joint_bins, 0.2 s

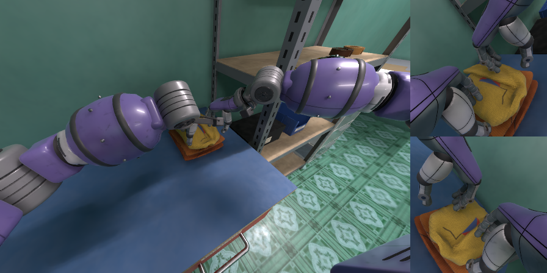R joints -46 121 78 108 78 -41 17, 582 -163 885, 14 4 -99, 78 62 13, 42, tips 15 18 124, 21 75 126, 4 75 125, -12 76 122. L joints 109 16 -74 106 36 -93 65, 554 -59 885, 13 4 -99, -96 23 -12, 41, tips 15 -19 124, 21 -75 126, 4 -75 126, -13 -75 122. Torso joints 302. Base. Head -14 41. Camera 200 -21 1191, 73 -19 -66, -25 -97 0

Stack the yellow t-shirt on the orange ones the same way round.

125 127 127 127 123 135 128 108 128 129 128 128 127 128 128 127 128 128 128 128 126 128 123 131 119 129 130 106 128 127 128 128 129 128 128 129 128 128 129 128 128 128 128 128 128 128
